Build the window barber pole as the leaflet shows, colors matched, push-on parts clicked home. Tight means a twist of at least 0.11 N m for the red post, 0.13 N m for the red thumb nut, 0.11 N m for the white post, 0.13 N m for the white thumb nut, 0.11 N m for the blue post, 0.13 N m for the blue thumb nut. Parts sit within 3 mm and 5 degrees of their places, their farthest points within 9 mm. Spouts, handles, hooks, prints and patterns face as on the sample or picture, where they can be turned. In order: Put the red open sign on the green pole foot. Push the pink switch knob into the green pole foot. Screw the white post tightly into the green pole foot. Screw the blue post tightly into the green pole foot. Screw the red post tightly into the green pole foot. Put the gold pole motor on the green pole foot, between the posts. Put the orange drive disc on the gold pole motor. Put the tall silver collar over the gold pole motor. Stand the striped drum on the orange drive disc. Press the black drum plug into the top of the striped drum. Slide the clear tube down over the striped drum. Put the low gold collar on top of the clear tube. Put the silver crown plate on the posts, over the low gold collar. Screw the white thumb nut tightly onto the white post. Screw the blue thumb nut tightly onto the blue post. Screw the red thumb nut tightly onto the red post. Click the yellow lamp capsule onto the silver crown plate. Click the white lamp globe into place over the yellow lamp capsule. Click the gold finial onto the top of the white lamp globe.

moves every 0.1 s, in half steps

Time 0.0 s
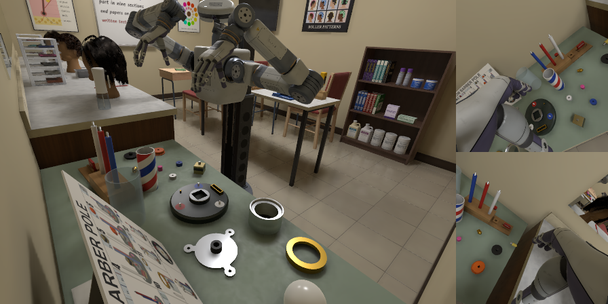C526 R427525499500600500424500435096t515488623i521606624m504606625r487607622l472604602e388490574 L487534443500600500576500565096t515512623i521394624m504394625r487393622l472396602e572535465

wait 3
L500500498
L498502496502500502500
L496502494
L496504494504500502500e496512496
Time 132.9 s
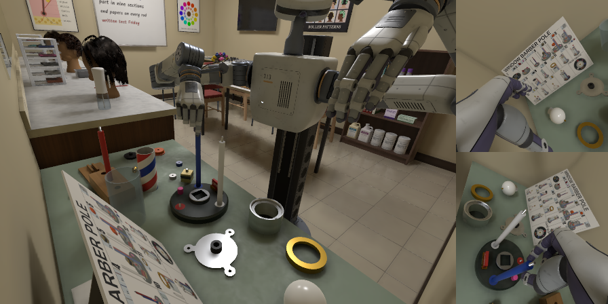C526 R480561412500600497517497401009t513529625i518562626m506545569r490542561l478541555e433539503 L553521341500600500579500561096t515512623i521394624m504394625r487393622l472396602e638519373

Rt489506500i510494500
Rt496508500i504492499
Rt505512499i497488497
Rt513516497i493484494
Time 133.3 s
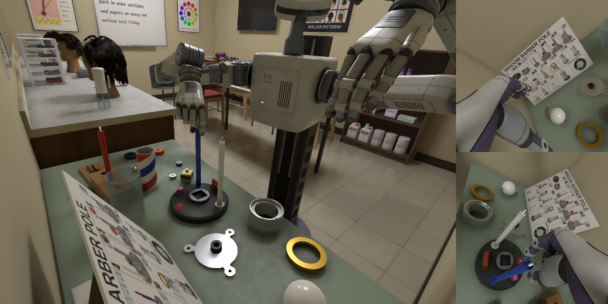C526 R480561412500600497517497401000t505538625i527555626m506545569r490542561l478541555e433539503 L553521341500600500579500561096t515512623i521394624m504394625r487393622l472396602e638519373

Rt515510498i493486495
hold
Rt513509497
Rt512512496
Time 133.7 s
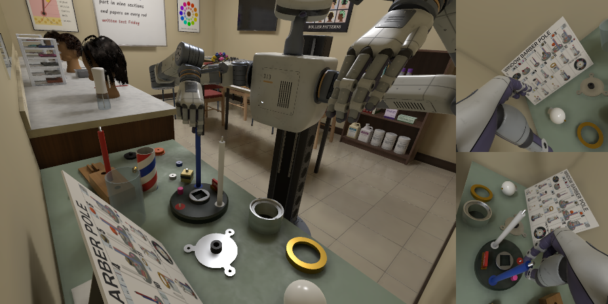C526 R480561412500600497517497401000t510537625i523557626m506545569r490542561l478541555e433539503 L553521341500600500579500561096t515512623i521394624m504394625r487393622l472396602e638519373

Rt512514495i497484493
Rt511515494i497483492
Rt510516494
Rt510517493
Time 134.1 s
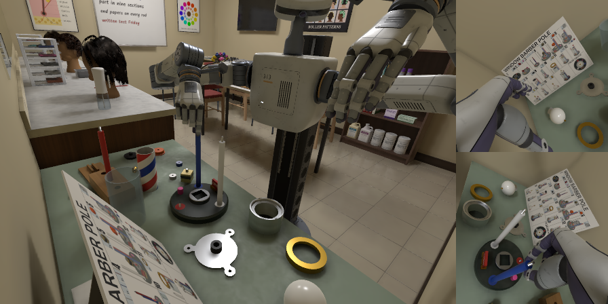C526 R480561412500600497517497401000t512536625i520557626m506545569r490542561l478541555e433539503 L553521341500600500579500561096t515512623i521394624m504394625r487393622l472396602e638519373

Rt509518493i499482492
Rt503498500i496501500
Rt503496500i498503500
Rt502494500i499506500
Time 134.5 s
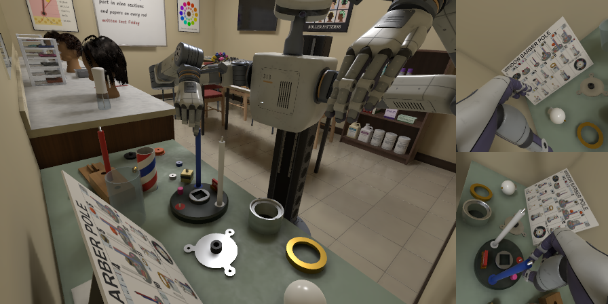C526 R480561412500600497516497401002t514534624i516558626m506545569r490542561l478541555e433539504 L553521341500600500579500561096t515512623i521394624m504394625r487393622l472396602e638519373

Rt500495500i501504500
Rt494498500i505502500
Rt490502500i510498500
Rt489506500i511495500
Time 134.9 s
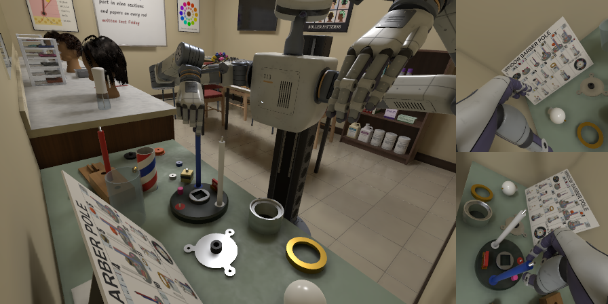C526 R480561412500600497517497401009t510530625i521561626m506545569r490542561l478541555e433539503 L553521341500600500579500561096t515512623i521394624m504394625r487393622l472396602e638519373

Rt493507500i507493500
Rt502510499i500490498
Rt510514498i494485495
Rt513516497i492482493
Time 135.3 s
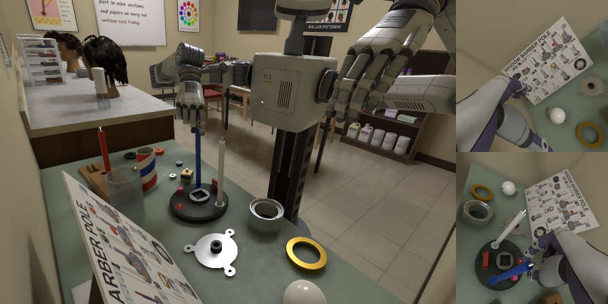C526 R480561412500600497517497401000t506539624i527555626m506545569r490542561l478541555e433539503 L553521341500600500579500561096t515512623i521394624m504394625r487393622l472396602e638519373

Rt513509499i493486495
Rt513509497i494487494
Rt513511496
Rt512513495
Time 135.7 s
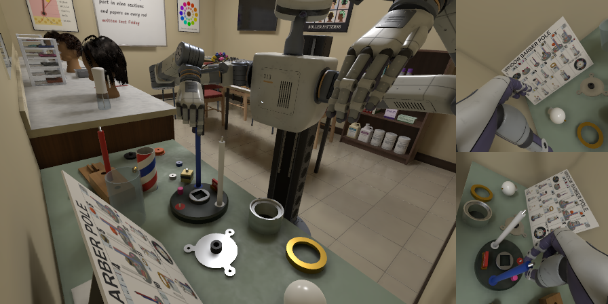C526 R480561412500600497517497401000t509537625i522557626m506545569r490542561l478541555e433539503 L553521341500600500579500561096t515512623i521394624m504394625r487393622l472396602e638519373

Rt512515495i498484493
Rt511516494i497483492
hold
Rt510516493
